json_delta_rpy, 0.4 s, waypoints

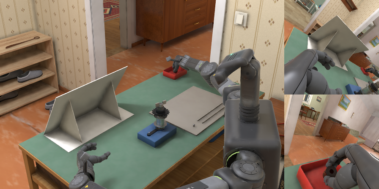R 390 -956 51, 31 -40 -86, 8 -89 44, 20, tips 14 28 125, 24 60 126, 6 65 126, -10 43 56, -22 41 51. L 552 39 149, -42 -89 -15, -91 42 0, 55, tips 15 -12 124, 24 -81 126, 6 -81 125, -10 -40 66, -22 -39 59. Base. Camera 177 1050 991, 18 -85 -49, -98 -21 0

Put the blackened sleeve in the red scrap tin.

{"right": {"position": {"x": -0.2, "y": -0.2, "z": -3.3}, "rotation": {"roll": 0.0, "pitch": 0.1, "yaw": -0.1}, "grip": 0.05, "thumb": {"thumb_x": 1.5, "thumb_y": 18.0, "thumb_z": -5.0}, "index": {"index_x": -1.1, "index_y": -8.3, "index_z": -3.3}, "middle": {"middle_x": 0.1, "middle_y": -9.2, "middle_z": -3.2}, "ring": {"ring_x": -0.1, "ring_y": 0.3, "ring_z": -0.2}, "little": {"little_x": 0.4, "little_y": -0.3, "little_z": 0.5}}, "left": {"position": {"x": -0.2, "y": 0.7, "z": -0.6}, "rotation": {"roll": 0.4, "pitch": -0.3, "yaw": 0.0}, "thumb": {"thumb_x": 0.1, "thumb_y": 0.8, "thumb_z": -0.1}, "index": {"index_x": -0.1, "index_y": -0.5, "index_z": 0.0}, "middle": {"middle_x": 0.0, "middle_y": -0.3, "middle_z": 0.0}, "ring": {"ring_x": 0.0, "ring_y": 0.0, "ring_z": 0.1}, "little": {"little_x": 0.2, "little_y": 0.0, "little_z": 0.1}}, "base": {"forward": 0.0, "left": -0.1, "turn_left": 0.0}}
